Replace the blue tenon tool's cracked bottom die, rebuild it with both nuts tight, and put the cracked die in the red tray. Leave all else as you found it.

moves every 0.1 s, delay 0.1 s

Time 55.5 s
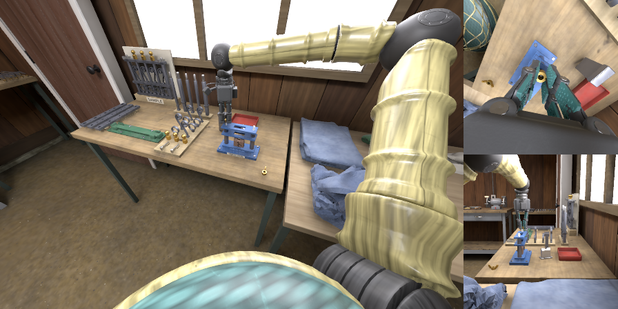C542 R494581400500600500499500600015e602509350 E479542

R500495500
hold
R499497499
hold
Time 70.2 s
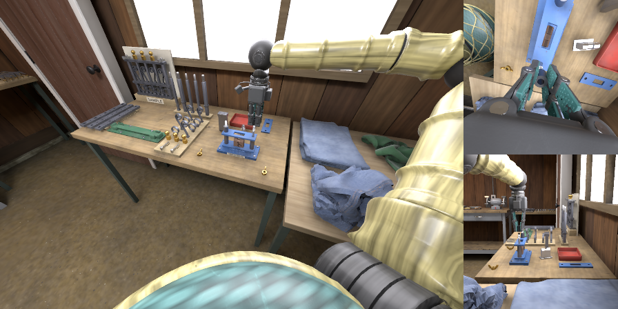C542 R525579389500600500533500595016e631515333 E479542

R528502484
R538515479
R539527479499500500500e539541480
R533536482e533543484
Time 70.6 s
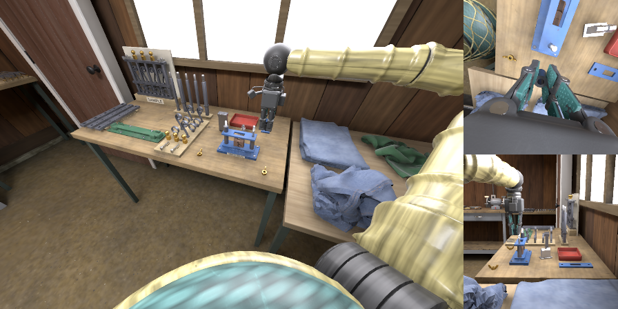C542 R538582382499600501533499595016e642523327 E479542

R520546489e521535492
R509552494
R502552498
R500550498
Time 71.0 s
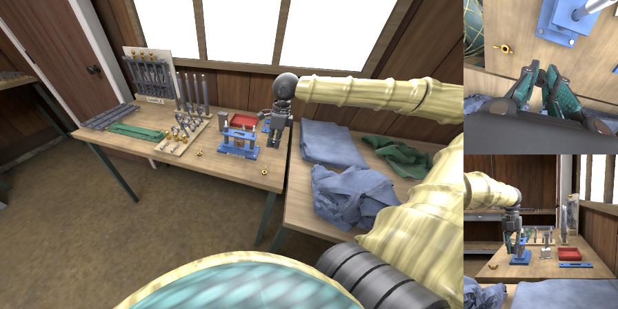C542 R546602378500600500533500595016e652538322 E479542

R500539499
R500528499
R499517499
R499510499e500506502
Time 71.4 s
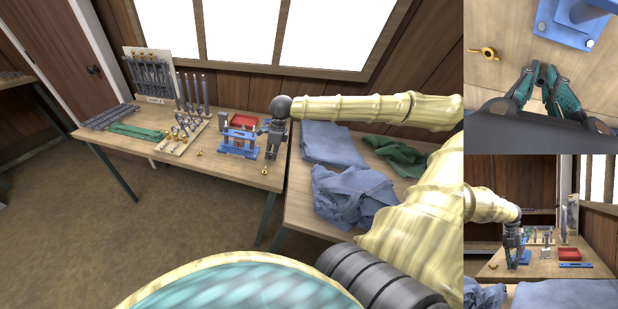C542 R546618378500600500533500595016e652542324 E479542

R500504500
hold
hold
hold
R499501500500500500521
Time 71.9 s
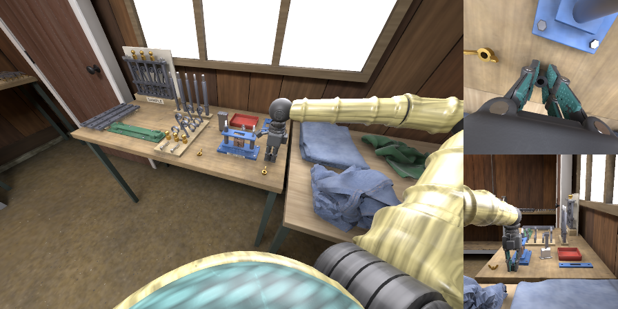C542 R546620378500600500533500595016e652543325 E479542

hold
hold
R500499500
R500493499
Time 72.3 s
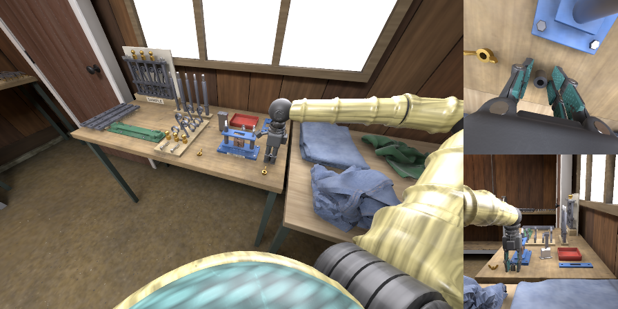C542 R546620378500600500533500595038e652543325 E479542

R500482500
R499468500
R499455500
R499449499
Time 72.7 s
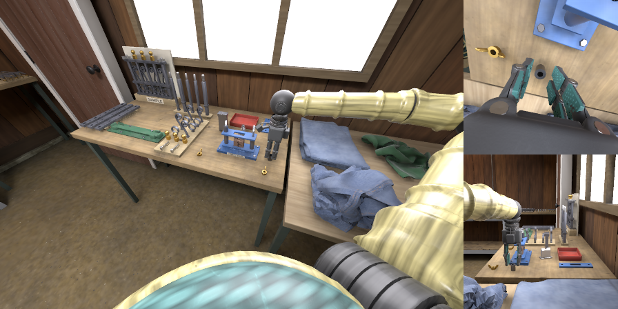C542 R546610378500600500533500595038e652542324 E479542

R499448499e499486495
R496448502e495483499
R490451505
R479459509
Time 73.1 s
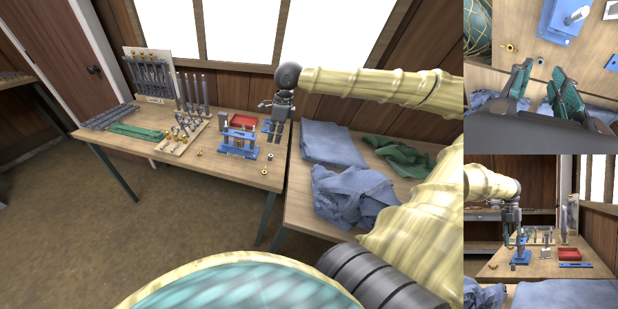C542 R545588378500600500533500595038e652535322 E479542

R465472513
R455486518500500500506
R452495520e456468526
R452499520e455475527
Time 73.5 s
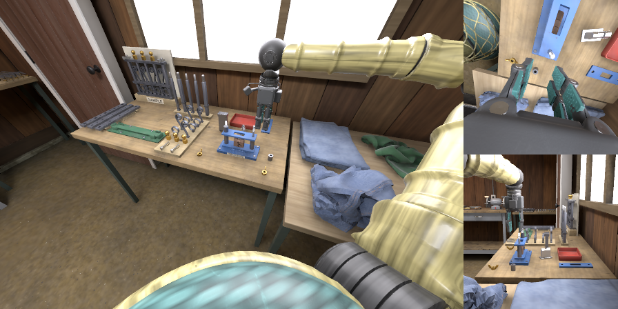C542 R530578385500600500533500595043e639519328 E479542

R451500520e454478526
R451501520e454481525
R452503520e454485524
R456511519e457491523
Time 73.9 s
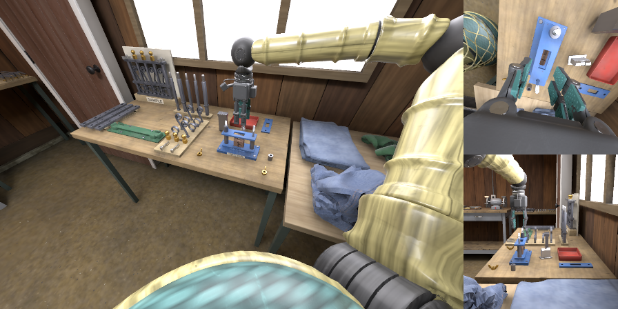C542 R509577394500600499533501595044e618509340 E479542

R462524516e463500522
R472532511e473506519
R486533506e487509513
R496526502e496508508
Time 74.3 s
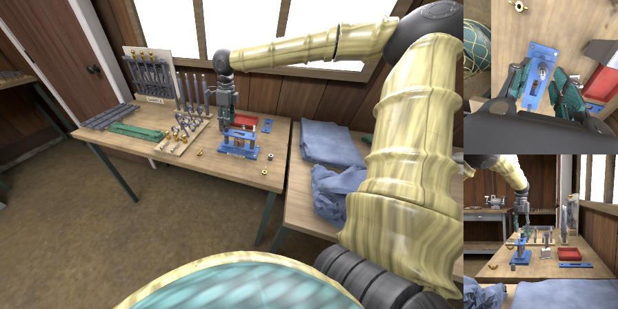C542 R494587399501600499533501595044e602507349 E479542

R500518500e500506504
R500509500e501503501
Re501502500
hold
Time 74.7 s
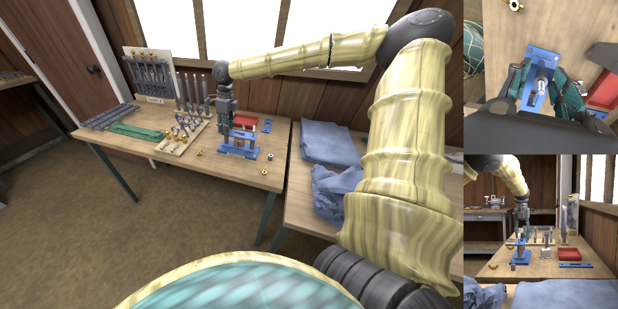C542 R494594400500600500533500595044e600509351 E479542

R500500499500499500464
R500500499
hold
hold
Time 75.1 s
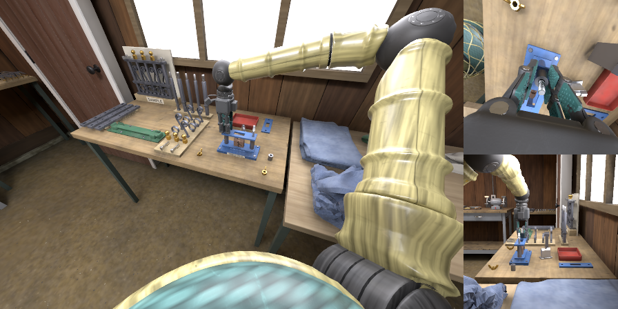C542 R494594400500600500532500595017e601509351 E479542

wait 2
R500498500
R500490500
R500481500
R499471499e501491494
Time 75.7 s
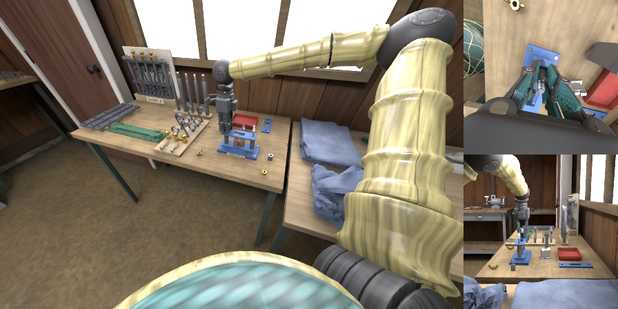C542 R494593400500600500532500595016e601509351 E479542

R499467499e501491494
R500473500e500492495
R500482500e499494496
R499491500e499497498
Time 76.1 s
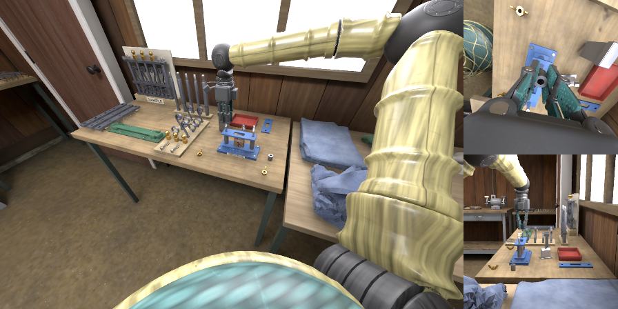C542 R494581400500600500532500595016e601505348 E479542

Re499500500
hold
hold
R487502502
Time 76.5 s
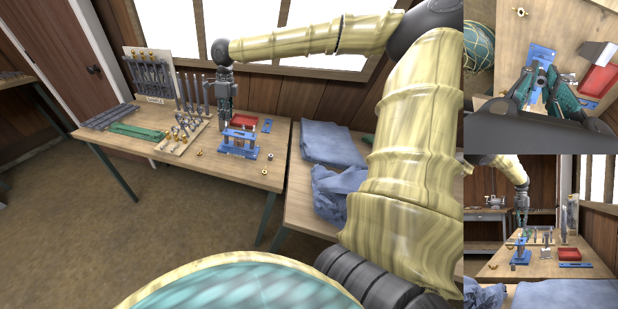C542 R494578400500600500532500595016e601505348 E479542

R472505505
R457508508e460496515
R450510509e453499518
R450519509501501500500e452504518
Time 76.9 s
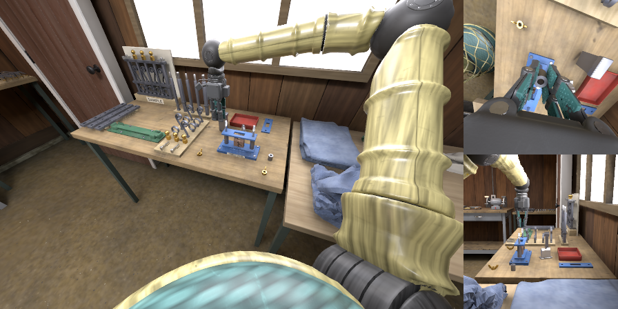C542 R484580402500600499532501595016e591503352 E479542

R456530508e457509517
R471542505e471515516
R485549503e484518515
R495554501e491520514
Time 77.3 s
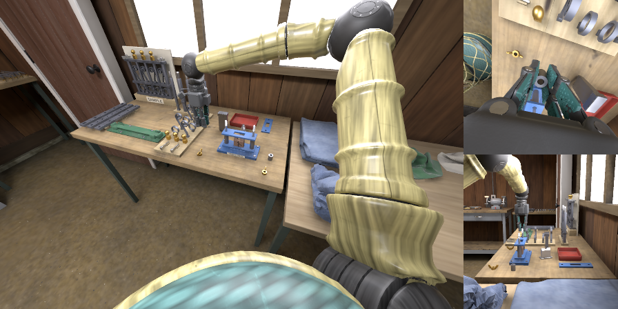C542 R466593406501600500533500595016e573507360 E479542

R499552499e494520512
R501543499
R501529499
R501518499
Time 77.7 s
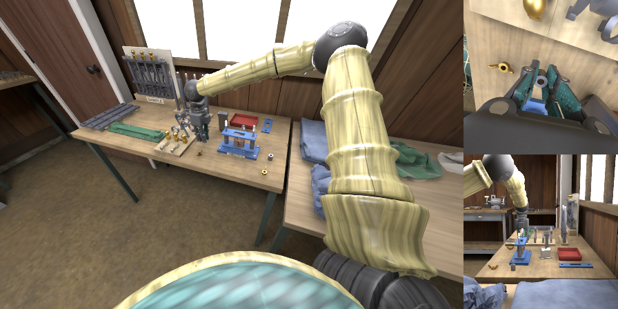C542 R464614406500600500533500594016e569515365 E479542

R500511499
R500505500
R500501500
hold
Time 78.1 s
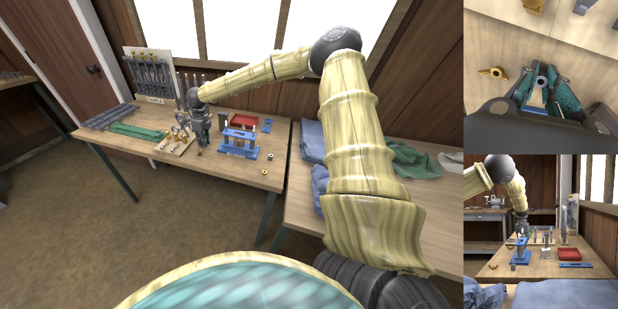C542 R464620406500600500533500594016e568517366 E479542

hold
R500501500500500500521
hold
hold
hold
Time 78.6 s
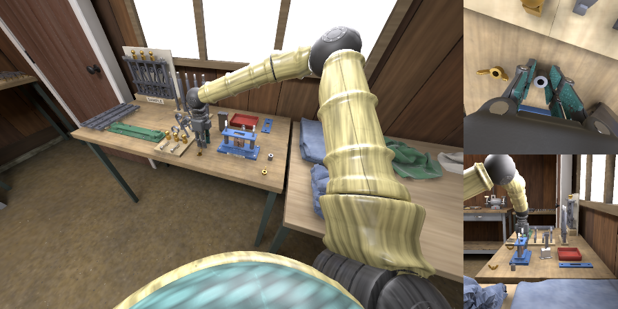C542 R464620406500600500533500594038e568517366 E479542

R500493499
R500483500e504495497
R500469500e506490494
R500457500e507485491
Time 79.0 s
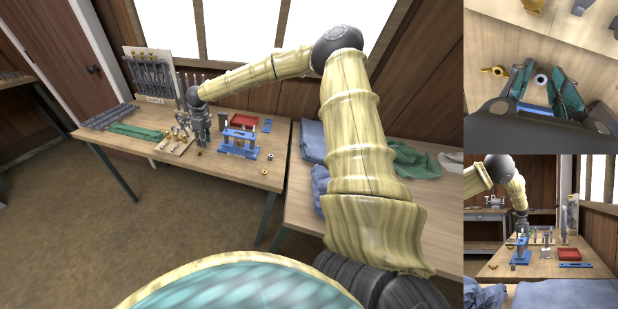C542 R464617406500600500533500594038e569516365 E479542

R505452498e511482488
R513453496e518482486
R525461494e528485485
R537472491e538490484
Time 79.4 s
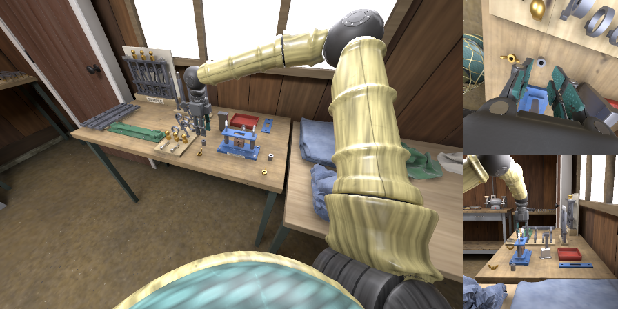C542 R467598405500600500533500594038e574508360 E479542

R545482489499500500530e544496484
R547488488e546499483
R548490488e546502482
R549491488500500499500e547505481
